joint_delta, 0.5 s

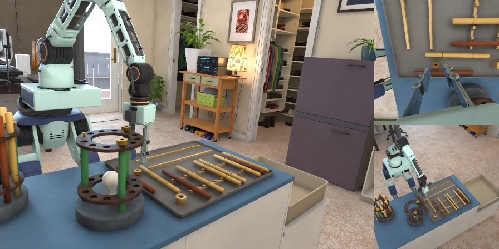R joints -11 42 5 108 -7 30 94, 485 116 781, 0 0 -100, 96 27 0, 39. Torso joints 327. Base. Camera 1232 -363 1131, -71 66 -25, 67 74 7

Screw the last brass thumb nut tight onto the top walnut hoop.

R498516497498500484501500 B500500500
